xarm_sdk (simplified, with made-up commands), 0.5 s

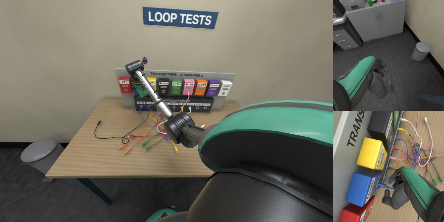R 658 -354 184, 74 10 -66, -51 -55 -66, 10, tips 18 29 106, 17 65 108, 7 44 73, -10 41 64, -22 40 57. L 460 464 175, 26 -37 -89, -56 -81 18, 10, tips 17 -30 106, 18 -65 108, 6 -43 74, -10 -40 66, -22 -39 59. Base. Head -43 37. Camera 98 -59 557, 54 -54 -64, -68 -73 5
right.set_servo_cartesian([658.4, -353.7, 184.3, -135.1, -20.7, -62.7])
right.set_gripper_position(89)
right.move_thumb(17.8, 29.1, 106.2)
right.move_index(17.5, 64.7, 107.8)
right.move_middle(6.7, 43.6, 73.5)
right.move_ring(-9.7, 41.1, 63.7)
right.move_little(-21.8, 39.7, 56.6)
left.set_servo_cartesian([459.8, 463.5, 175.4, 168.7, -24.7, -30.0])
left.set_gripper_position(84)
left.move_thumb(17.0, -29.7, 106.1)
left.move_index(17.6, -65.0, 107.9)
left.move_middle(6.1, -43.5, 74.5)
left.move_ring(-9.8, -40.4, 65.7)
left.move_little(-21.7, -39.4, 59.3)
base.move(0.0, 0.0, 0.0)
head.move(-42.7, 36.8)

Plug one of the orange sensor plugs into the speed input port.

right.set_servo_cartesian([611.3, -329.1, 193.6, -128.7, -19.6, -46.2])
right.set_gripper_position(103)
right.move_thumb(17.8, 28.5, 106.2)
right.move_index(17.5, 65.7, 107.8)
right.move_middle(6.7, 43.7, 73.7)
right.move_ring(-9.7, 40.0, 65.5)
right.move_little(-21.0, 39.7, 59.0)
left.set_servo_cartesian([459.3, 463.6, 175.8, 168.8, -24.8, -30.0])
left.set_gripper_position(83)
left.move_thumb(17.0, -29.6, 106.1)
left.move_index(17.6, -64.5, 108.3)
left.move_middle(6.0, -44.2, 74.2)
left.move_ring(-10.3, -40.4, 66.0)
left.move_little(-21.5, -39.9, 58.8)
base.move(-0.1, 0.1, 0.0)
head.move(-42.6, 36.8)
